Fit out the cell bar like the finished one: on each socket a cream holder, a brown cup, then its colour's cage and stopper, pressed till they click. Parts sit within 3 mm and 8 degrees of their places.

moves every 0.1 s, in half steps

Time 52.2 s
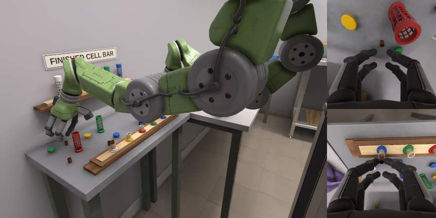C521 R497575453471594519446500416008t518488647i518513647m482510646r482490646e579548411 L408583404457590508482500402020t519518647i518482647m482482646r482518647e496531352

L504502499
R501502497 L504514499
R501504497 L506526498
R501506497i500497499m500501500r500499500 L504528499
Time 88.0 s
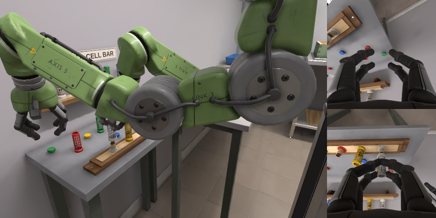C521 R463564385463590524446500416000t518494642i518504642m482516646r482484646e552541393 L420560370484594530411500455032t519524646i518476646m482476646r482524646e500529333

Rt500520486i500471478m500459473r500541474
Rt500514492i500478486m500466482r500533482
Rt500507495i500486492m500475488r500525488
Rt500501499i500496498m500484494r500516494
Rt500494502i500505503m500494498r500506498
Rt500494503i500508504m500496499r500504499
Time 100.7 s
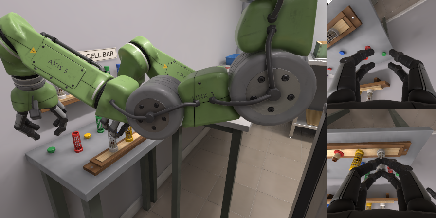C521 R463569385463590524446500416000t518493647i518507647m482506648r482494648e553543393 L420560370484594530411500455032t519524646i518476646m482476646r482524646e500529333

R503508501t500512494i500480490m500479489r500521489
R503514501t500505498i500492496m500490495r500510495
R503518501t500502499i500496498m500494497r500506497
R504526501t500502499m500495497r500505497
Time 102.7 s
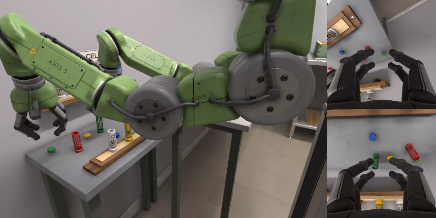C521 R443566418470593520446500416034t518475646i518525647m482526647r482474646e535533406 L420560370484594530411500455032t519524646i518476646m482476646r482524646e500529333

R463522567
R475522546499500498500m500499500r500501500
R489514523500500500500
R496502508
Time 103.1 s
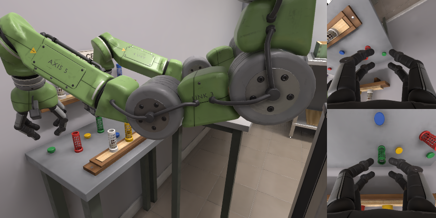C521 R436570429472594518446500416033t518476646i518524647m482525647r482475646e529529411 L420560370484594530411500455032t519524646i518476646m482476646r482524646e500529333

hold
hold
hold
hold
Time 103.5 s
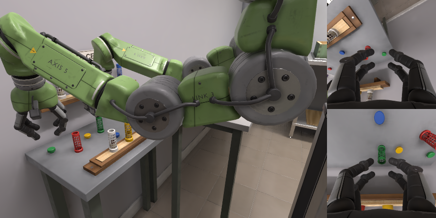C521 R436570428471594519446500416033t518476646i518524647m482525647r482475646e529530411 L420560370484594530411500455032t519524646i518476646m482476646r482524646e500529333

R492514507
R483528512
R483530512
R486520509
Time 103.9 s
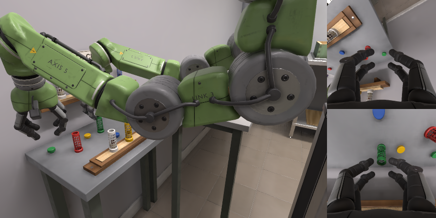C521 R433574430472594519446500416033t518476646i518524647m482525647r482475646e527529412 L420560370484594530411500455032t519524646i518476646m482476646r482524646e500529333

R496510506
R501502502
hold
Rt500502500i500497500m500497500r500502500
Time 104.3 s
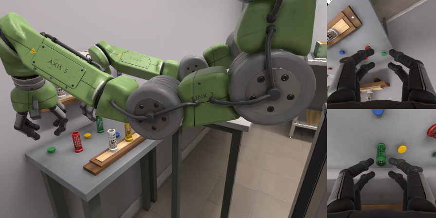C521 R432576431471594519446500416033t518476646i518524647m482525647r482475646e527528412 L420560370484594530411500455032t519524646i518476646m482476646r482524646e500529333

Rt500504500i500495500m500495500r500505500
Ri500495500m500495500
Rt500504500i500495500m500495500r500505500
Rt500504500r500504500
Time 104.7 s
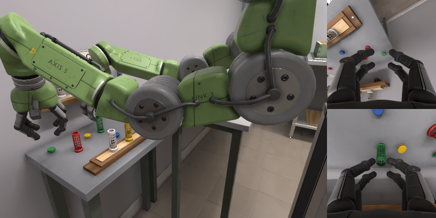C521 R432576431471594519446500416024t518480646i518519647m482520647r482480646e527528412 L420560370484594530411500455032t519524646i518476646m482476646r482524646e500529333

Rt500507498i500488496m500488496r500512496
Rt500517493i500474488m500474488r500526488
Rt500523489i500465481m500467482r500532482
Rt500520491i500472486m500480489r500519490
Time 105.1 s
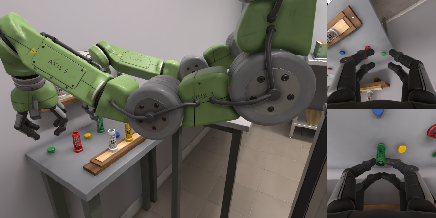C521 R432576431471594519446500416016t518482646i518515645m482505641r482494641e527528412 L420560370484594530411500455032t519524646i518476646m482476646r482524646e500529333

Rt500518493i500477490m500487494r500512495
Rt500513495i500483493m500493497r500507498
Rt500507498i500493498m500502502r500498502
Rt500504499i500495499m500505503r500495503
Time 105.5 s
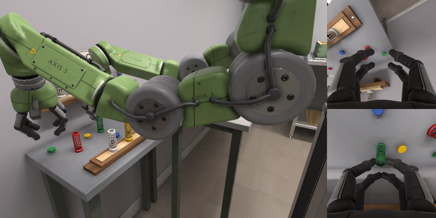C521 R432576431471594519446500416017t518482646i518516646m482506642r482493642e527528412 L420560370484594530411500455032t519524646i518476646m482476646r482524646e500529333

R506494500t500506499i500494499m500503502r500497502 L503500503500498500500
R523482499t500512496i500484494m500494497r500506497 L505502515500492500500
R544468498t500518492i500475488m500483491r500517491 L507506534500482500500
R573460503t500521490i500470484m500480488r500520488 L509508552500474500500
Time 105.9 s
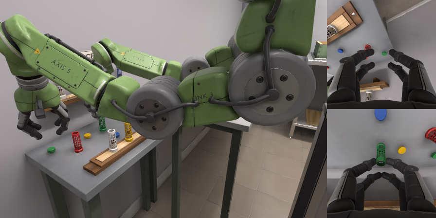C521 R436573430471594519446500416017t518483646i518516646m482506643r482494643e530531412 L420561373483594529414500449032t519524646i518476646m482476646r482524646e501529334

R597458507t500525487i500465480m500477486r500523486 L510512562501466502500
R612462513t500528485i500461476m500473482r500527482 L510514568501462502500
R614466514t500531482i500457471m500469478r500531478 L511518570501462502500
R613470515t500534479i500453466m500466474r500534474 L510520566500464500500
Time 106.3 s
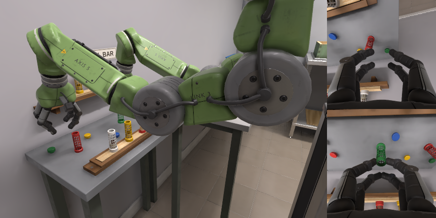C521 R457565432470594519446499416015t518484646i518516646m482504642r482495642e545539412 L422565386476594524429500429032t519524646i518476646m482476646r482524646e503531339

R611474518t500537476i500450461m500463469r500538469 L510522560502468499500
R609478518t500536476i500450460 L508522548503474501500
R604482516r500537469 L507520534501482502500
R586490511 L506514517500490500500
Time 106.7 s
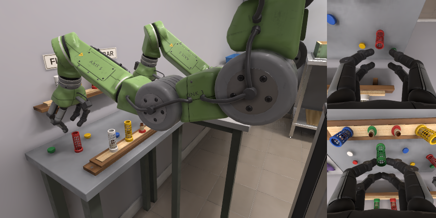C521 R479560436470594518446499416015t518485645i518516646m482504642r482495641e562543411 L423569396472594519444500417032t519524646i518476646m482476646r482524646e503531344

R560498509e549498496 Le499502503
R531502504
R513502502
hold
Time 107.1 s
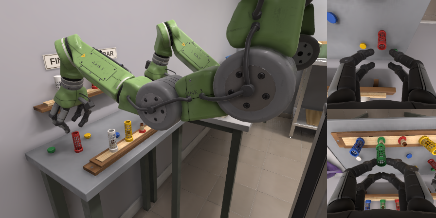C521 R487560437471594519446500416015t518485645i518516646m482504642r482495641e569543411 L423570397472594519446500416032t519524646i518476646m482476646r482524646e503531344

hold
hold
hold
R501498497
R501500497
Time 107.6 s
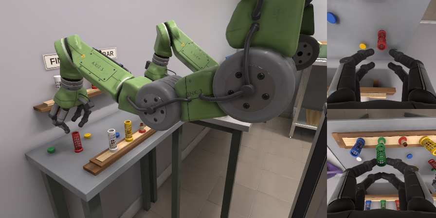C521 R487560437471594519446500416015t518485645i518516646m482504642r482495641e569542411 L423570397472594519445500416032t519524646i518476646m482476646r482524646e503532344

hold
hold
hold
R504508499497498503500 L502512499
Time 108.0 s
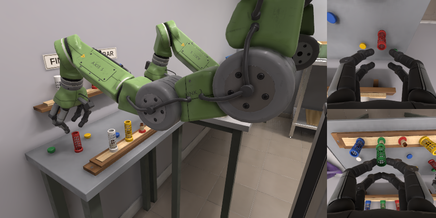C521 R487561437471594518446500416015t518485645i518516646m482504642r482495641e569543411 L423570397472594519445500416032t519524646i518476646m482476646r482524646e503532344

R505516496493498504500 L504528501
R504520499 L504530501
R502520499 L502522499t500498500i500502500m500502500r500498500
R502522499 Lt500495500i500504500m500504500r500496500
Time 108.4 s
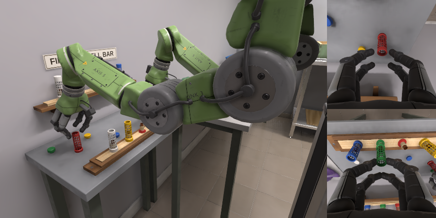C521 R487565436469594515446496416015t518485645i518516646m482504642r482495641e571545410 L423576397472594519445500416031t519523646i518476646m482477646r482524646e504533344

R501522497t501528485i499458473m500470479r500530479 L502504499
R502520499t500510496i500484494m500488494r500512494 Lt500495500i500504500m500504500r500496500
R502518499t500499500i500500501m500500501r500500501 Li500504500m500504500r500496500
R502512499i500501500m500501500r500499500 Lt500497499i500505499m500505499r500495499
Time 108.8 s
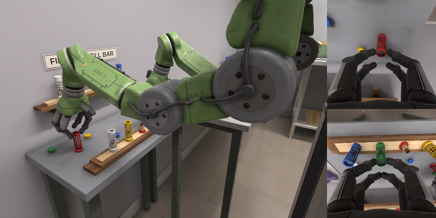C521 R487570436470594515446496416019t518483645i518517647m482506643r482493643e572547410 L423576397472594519445500416022t519518647i518480646m482481646r482519646e504534344

R501504497502500499500t500499499i500501499m500501499r500499499 Lt500487495i500519493m500519493r500481493
R501500497504500499500t500499499i500501499m500501499r500499499 Lt500478489i500530485m500529485r500471485
Rt500497500i500503500m500502500r500498500 Lt500479490i500528486m500525487r500475487
R500498500504502499500t500497500i500503500m500502500r500498500 Lt500482493i500524490m500512495r500488495
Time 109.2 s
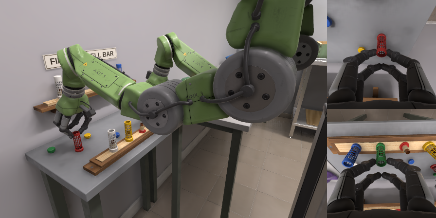C521 R487570436470594517446498416023t518481645i518520646m482508642r482492642e572547410 L423576397472594519445500416016t519516645i518483645m482495641r482506641e504534344

R500494500503502497500 Lt500486495i500519493m500508498r500492498
R502484499t500499501m500509502r500492502 Lt500488496i500517494m500505499r500495499
R502474499i500498500m500506504r500494504 Lt500490497i500514496m500502500r500498500
R502476499t500502501i500496500m500503504r500497504 Lt500493497i500510497m500499500r500501500
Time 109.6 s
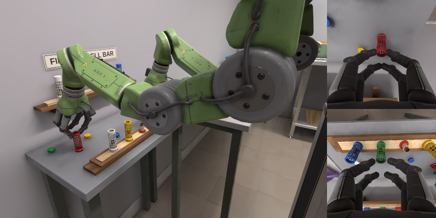C521 R487566436471594519446500416026t518479646i518521646m482514645r482485645e571545410 L423576397472594519445500416018t518516646i518483646m482494643r482507643e504534344

R502484499t501503501m500500503r500500503 Lt500494498i500507498m500496501r500504501
Rt501503501i500496501m500497501r500503501 Lt500496499i500505499m500495502r500505502
Rt500504500i500496500m500495500r500505500 Lt500497499i500504499m500494502r500506502
Rt500505500i500496500m500494500r500506500 Li500503499m500495502r500505502
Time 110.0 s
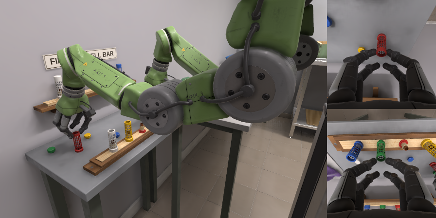C521 R487565436472594518446500416017t519483647i518516647m482511647r482488647e570545410 L423576397472594519445500416019t518517647i518482647m482489645r482512645e504534344

Rt500505500i500495500m500494500r500505500 Lt500497499i500503499m500496501r500504501
Rt500505500i500495500m500495500r500505500 Lt500498499i500502499m500497501r500503501
Rt500505500i500495500m500495500r500505500 Lm500497501
Rt500505500i500495500 Lr500502501
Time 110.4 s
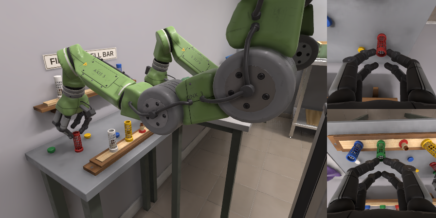C521 R487565436472594518446500416005t519489646i518511647m482507647r482493647e570545410 L423576397472594519445500416020t518517646i518481646m482485646r482515646e504534344

Rt500505500i500495500 L502496499t500494498i500508497m500504498r500496498
R502508499t500505500i500495500 L506484500t500482493i500526489m500522490r500478490
R502516499t500501499i500498499m500496498r500505498 L511470503t500469483i500542474m500539475r500461475
R502520499t500510495i500485492m500482491r500519491 L522462508t500462474i500551461m500542465r500458465
